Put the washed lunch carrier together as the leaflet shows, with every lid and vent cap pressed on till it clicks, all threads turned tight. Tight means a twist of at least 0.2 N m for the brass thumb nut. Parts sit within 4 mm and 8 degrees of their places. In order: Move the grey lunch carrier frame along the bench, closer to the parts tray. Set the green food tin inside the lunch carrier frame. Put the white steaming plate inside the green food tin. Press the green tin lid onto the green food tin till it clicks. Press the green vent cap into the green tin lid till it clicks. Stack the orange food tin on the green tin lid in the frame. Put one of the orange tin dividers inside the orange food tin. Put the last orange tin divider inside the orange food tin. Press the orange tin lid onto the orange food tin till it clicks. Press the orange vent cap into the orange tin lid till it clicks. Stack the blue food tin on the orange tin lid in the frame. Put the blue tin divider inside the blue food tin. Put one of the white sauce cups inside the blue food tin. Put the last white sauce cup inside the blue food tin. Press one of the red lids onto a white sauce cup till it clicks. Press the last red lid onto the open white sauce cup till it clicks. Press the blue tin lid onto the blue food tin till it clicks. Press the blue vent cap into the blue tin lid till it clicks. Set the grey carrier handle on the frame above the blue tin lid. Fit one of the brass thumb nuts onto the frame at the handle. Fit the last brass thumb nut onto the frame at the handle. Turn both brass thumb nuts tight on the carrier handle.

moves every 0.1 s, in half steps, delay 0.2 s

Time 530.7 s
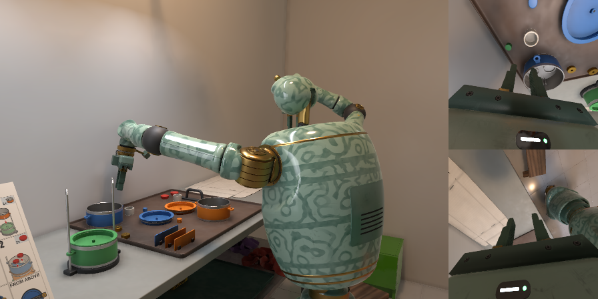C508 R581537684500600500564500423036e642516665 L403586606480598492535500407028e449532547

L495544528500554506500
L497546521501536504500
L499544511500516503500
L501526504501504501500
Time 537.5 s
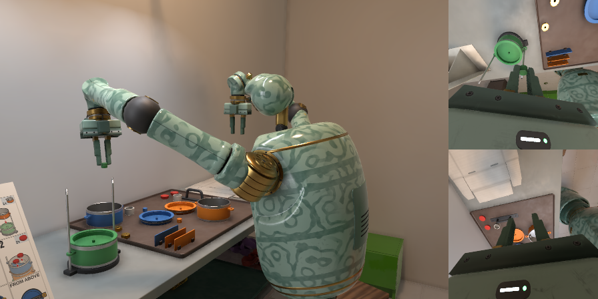C508 R512537660500600500588500453036e577516666 L413548526515596477584500554016e451509485

B502507523
hold
hold
hold
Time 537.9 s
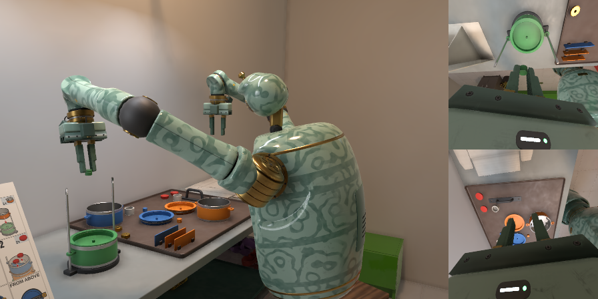C508 R494537647500600500593500464036e557515661 L411548503517596479577500563016e454509467

hold
hold
hold
hold
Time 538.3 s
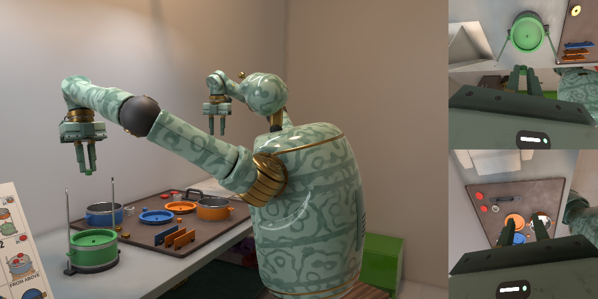C508 R494537648500600500593500464036e557516661 L411548504517596479577500563016e454509467

L509522496
L515548493502500500500
L511576493
L503594497
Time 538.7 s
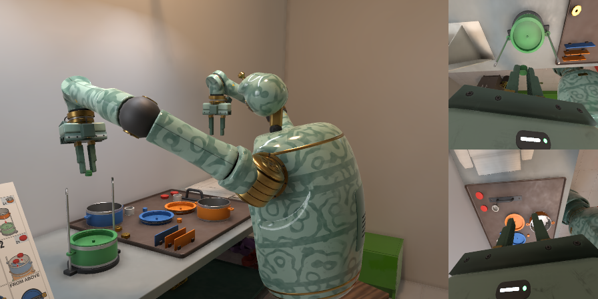C508 R494537648500600500593500464036e557516661 L412550503517596478577500563016e453510465

L502604500
L502604500
L502598500
L500588500
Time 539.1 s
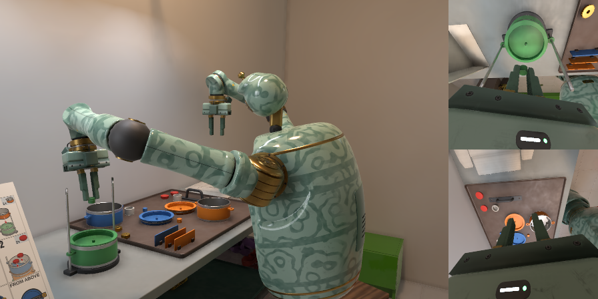C508 R494537648500600500593500464036e557516661 L413570503518596479577500563016e449523458

L500566500
L502538500
L502514500
hold
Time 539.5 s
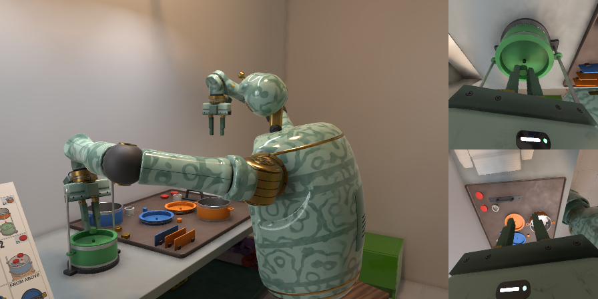C508 R494537648500600500593500464036e557516661 L413589503518596479577499563016e447535456

hold
hold
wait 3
L502510500
L500520500502498502500
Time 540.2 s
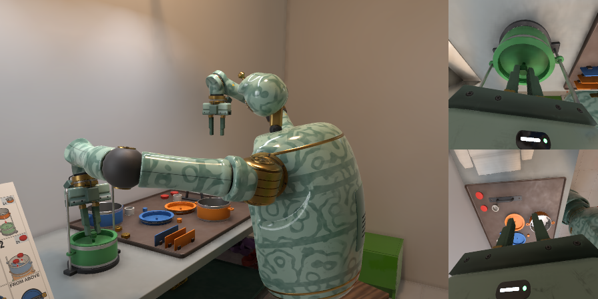C508 R494537648500600500593500464036e557516661 L413591503518596479577499563016e447536456

L500522500
L502520500500500500500
L502520500
L502528500
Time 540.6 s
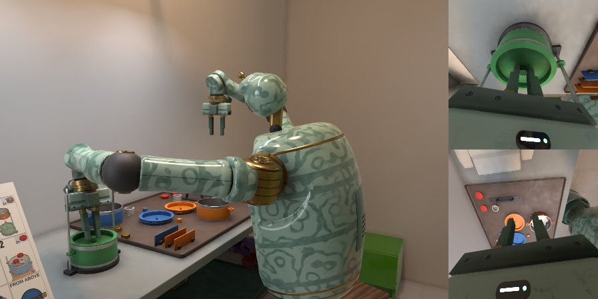C508 R494537648500600500593500464036e557516661 L413594503517597481577499564016e447538455

hold
hold
hold
hold
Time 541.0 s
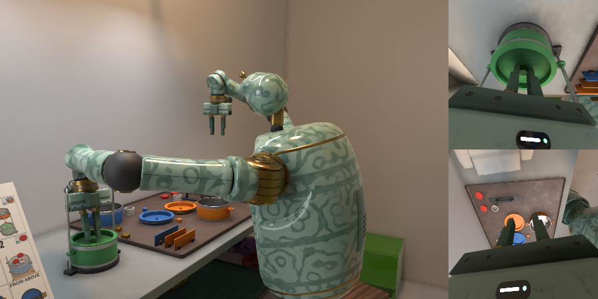C508 R495537648500600500593500464036e557516661 L413594503517596480577500564016e447538456

L502514498
L502504498502500498510
L500500500502500500500e501506496
Le501508496
L504496499
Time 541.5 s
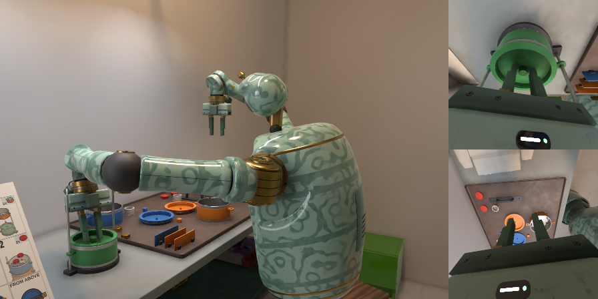C508 R494537648500600500593500464036e557516661 L413595503518596480577499564026e447538456

hold
hold
hold
hold
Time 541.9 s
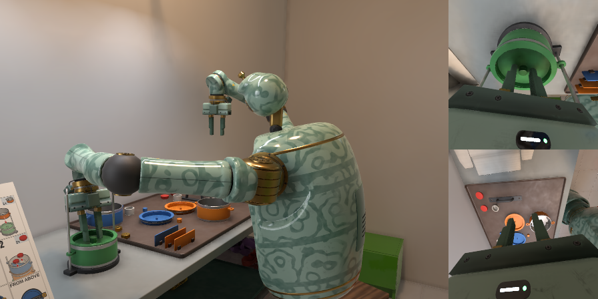C508 R494537648500600500593500464036e557516661 L413595503517597480577499564026e447539455

L500476500
L500450500
L502422500
L505404497
L522406487
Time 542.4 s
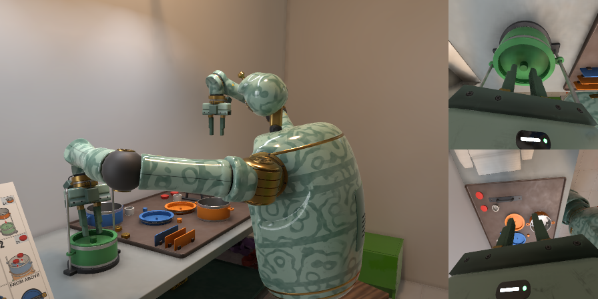C508 R494537648500600500593500464036e557516661 L413589503517597480577499564026e447536455

L544418476500500498504
L570442474
L587470487502498500500
L584496526503494503500
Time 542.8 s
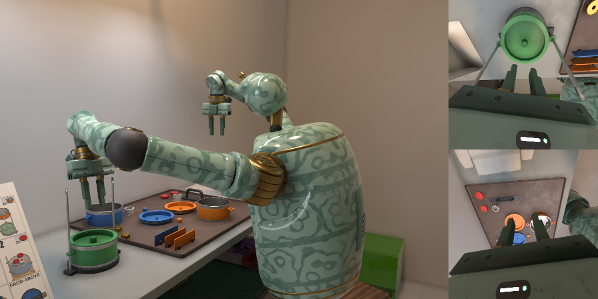C508 R494537648500600500593500464036e557516661 L417569500517597480577499564030e451524452

L570512566505490505500
L562520587505490503500
L561522591505492503500
L559522591507492505500e471540562
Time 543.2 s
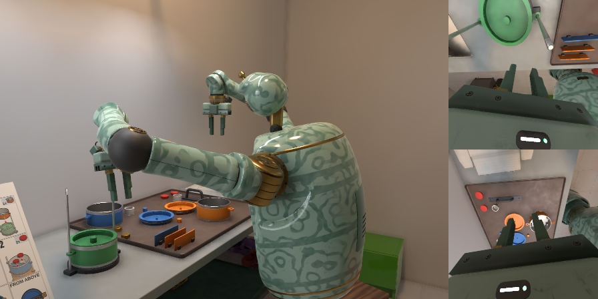C508 R494537648500600500593500464036e557516661 L435567505515597483574500567030e452526448

L560522593507490505500
L557522592507490505500
L557520592507492505500
L560520593507492505500
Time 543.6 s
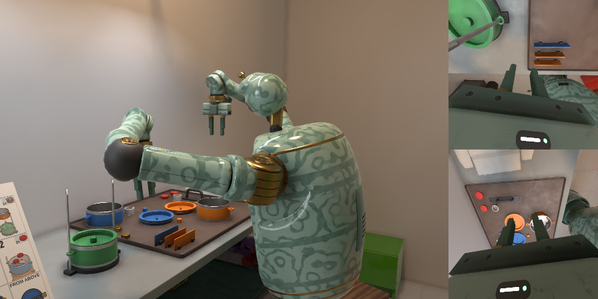C508 R494537648500600500593500464036e557516661 L447571525512598487570500572030e446533461

L560522593505490505500
L559522591505490505500
L559520591508492507500e506532593
L557522592508492507500
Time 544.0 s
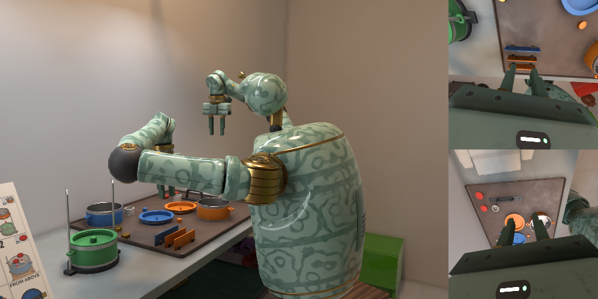C508 R494537648500600500593500464036e557516661 L459576545509599491565501576030e444538480

L558522594507490505500
L560520593507490505500
L559520591506492507500
L557522590506492507500
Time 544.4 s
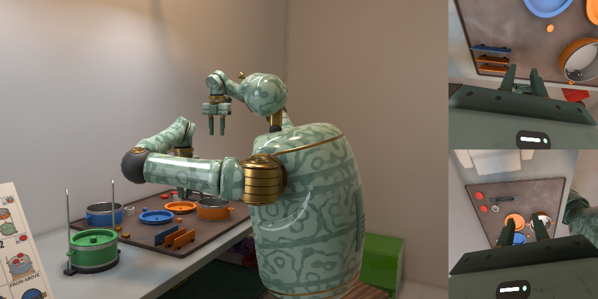C508 R494537648500600500593500464036e557516661 L472580565505600495560501580030e446543500

L554526584507492505500
L540534559505494503500
L521538532e521534528
L509526512502498502500
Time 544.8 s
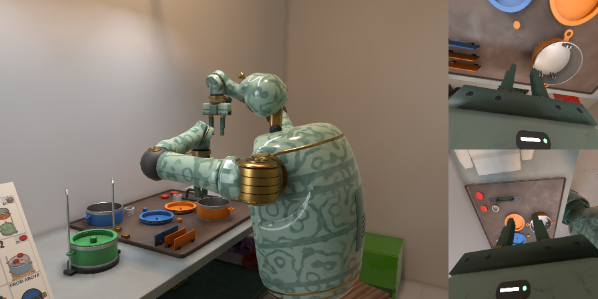C508 R494537648500600500593500464036e557516661 L484585584501600499555501584030e455545519

hold
L502500500502500500500
hold
L502500500
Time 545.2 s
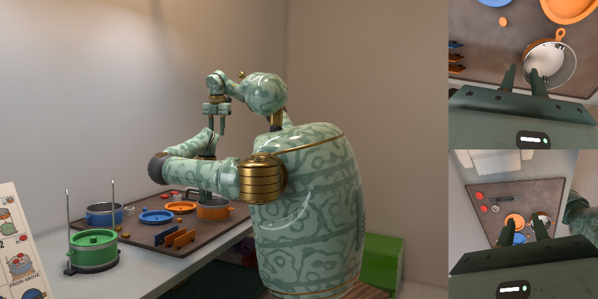C508 R494537648500600500593500464036e557516661 L486590588499600500553501585030e458550523

hold
hold
hold
L500512498500496500500
L498526498500494500500
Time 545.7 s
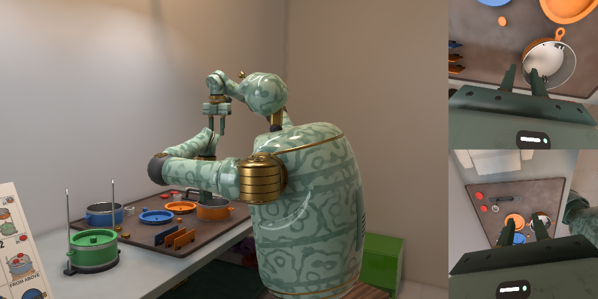C508 R494537648500600500593500464036e557516661 L486591588500600500553500585030e458550523

L498532498500496500500
L498532498
L500530498
L502524500
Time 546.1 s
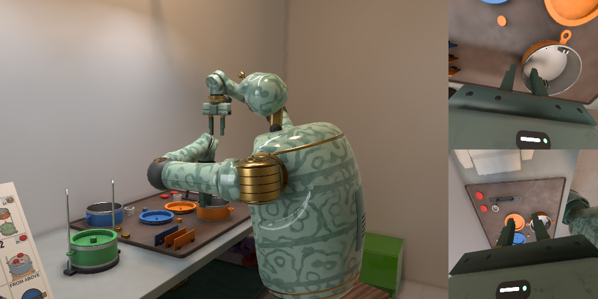C508 R494537648500600500593500464036e557516661 L486596588500600500551500586030e458553522

L502514500
hold
hold
L500498498500500500470
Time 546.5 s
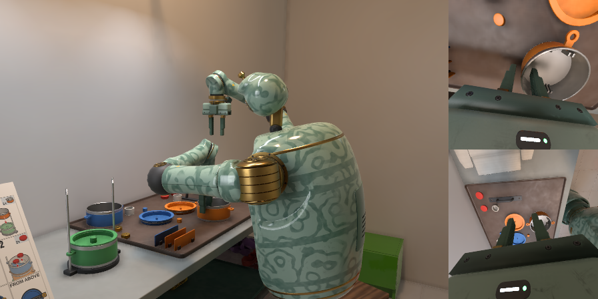C508 R494537648500600500593500464036e557516661 L486601588500600500551500586030e458557522

hold
hold
hold
hold
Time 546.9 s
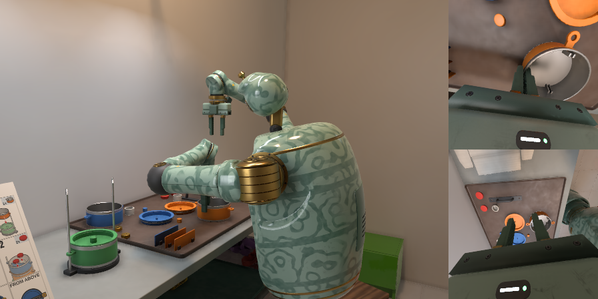C508 R494537648500600500593500464036e557516661 L486601588500600500551500586003e458557522

hold
L497474497
L489448488500498500500
L468438466500482500500
L447442444500466500500
L434446433500460500500
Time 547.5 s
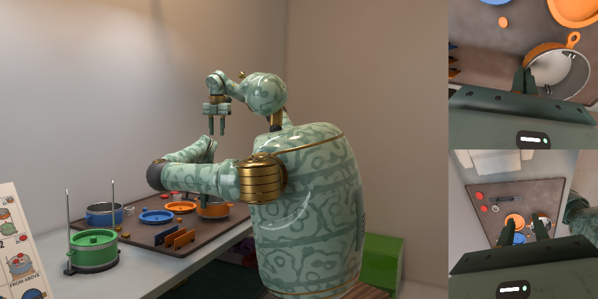C508 R494537648500600500593500464036e557516661 L484595587500600500550500587003e457553521

L431450429500460500500e465484426
L431452429500460500500e469476423
L431454429500460500500e474464420
L429452428500460500500
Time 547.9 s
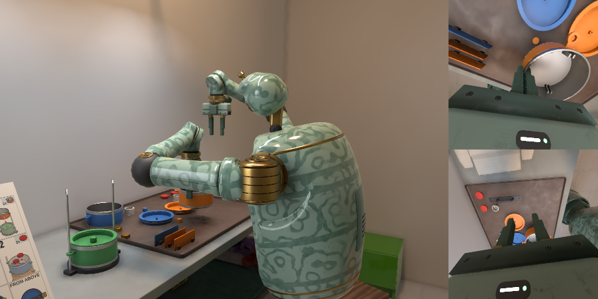C508 R494537648500600500593500464036e557516661 L471584573500600500525500597003e449547507

L429452428500460500500
L431454429500460500500
L429454428500460500500
L431454429500460500500
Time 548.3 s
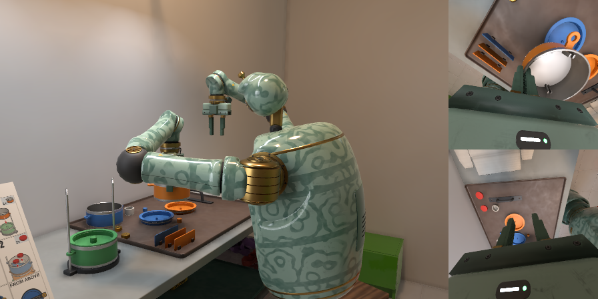C508 R494537648500600500593500464036e557516661 L456574558500600500495500600003e444540489

L431454429500460500500e506460435
L431452429498460500500
L429452430500462502500
L431454429500462502500
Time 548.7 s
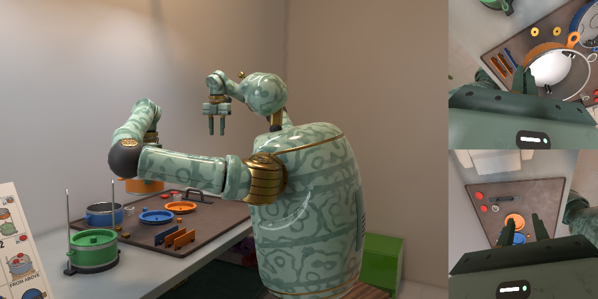C508 R494537648500600500593500464036e557516661 L440564542500600500465500594003e445533474

L431454427500460500500
Re500500500 L431452429500460500500e519458467
L431452431498462502500e521456475
L432454433498462502500
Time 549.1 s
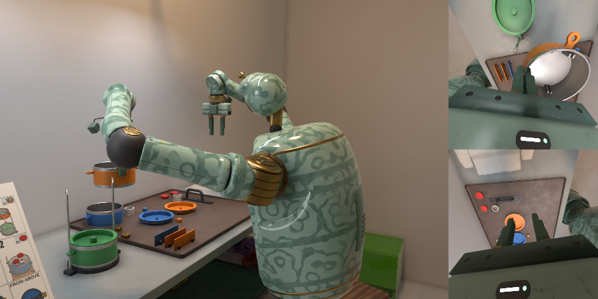C508 R494537648500600500593500464036e557516661 L425554526501600500439500579003e448526463

L437458436500464502500
L455468453500474502500e514472497
L471478472498484502500e513476501
L482486484498490502500
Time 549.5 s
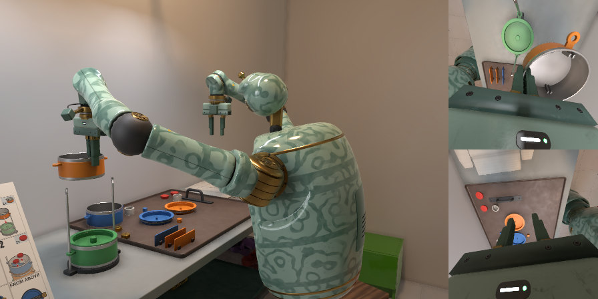C508 R494537648500600500593500464036e557516661 L410544512501600500419501558003e451517459

L489490488500494502500
hold
hold
hold
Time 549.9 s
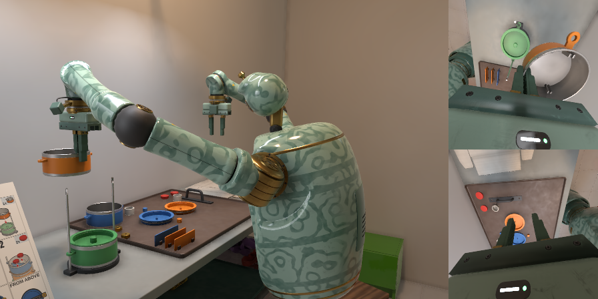C508 R494537648500600500593500464036e557516661 L405541507500600500414500550003e453514460

hold
hold
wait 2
L518498490
L540498477
